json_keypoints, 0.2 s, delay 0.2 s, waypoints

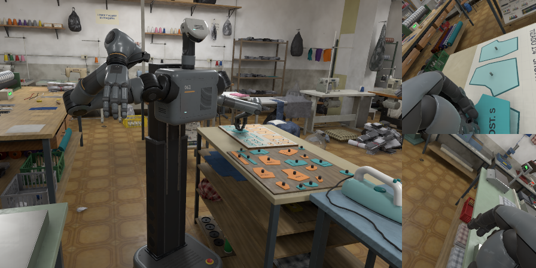R 331 -490 399, 0 0 -100, 82 -57 0, 96, tips 17 -13 122, 29 106 123, 6 107 125, -18 107 121. L -147 660 57, -1 -1 -100, 98 22 -2, 4, tips 17 -37 123, 25 -58 125, 6 -56 124, -13 -42 59. Base. Camera 1131 -904 583, -70 65 -28, 67 74 4
{"right": {"points": [330.8, -490.2, 518.6, 283.3, -456.7, 398.7, 378.4, -523.1, 398.6], "thumb": [16.8, -12.7, 121.9], "index": [29.1, 106.0, 123.5], "middle": [5.6, 107.0, 124.6], "ring": [-18.0, 106.8, 121.1]}, "left": {"points": [-145.0, 660.9, 177.5, -135.1, 662.3, 57.3, -158.5, 657.1, 57.7], "thumb": [17.0, -36.7, 123.4], "index": [24.5, -58.5, 124.5], "middle": [5.6, -55.8, 123.9], "ring": [-13.5, -42.4, 58.6]}, "base": [0.0, 0.0, 0.000]}

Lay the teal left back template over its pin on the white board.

{"right": {"points": [331.8, -489.9, 519.0, 283.8, -456.6, 399.2, 379.1, -522.8, 398.9]}, "left": {"points": [-140.1, 662.1, 165.8, -133.7, 662.9, 45.6, -153.6, 660.7, 46.2], "thumb": [17.0, -41.7, 122.0], "index": [24.5, -56.0, 124.1], "middle": [5.6, -53.6, 123.0], "ring": [-13.5, -41.9, 59.2]}, "base": [-0.3, 0.0, -0.001]}
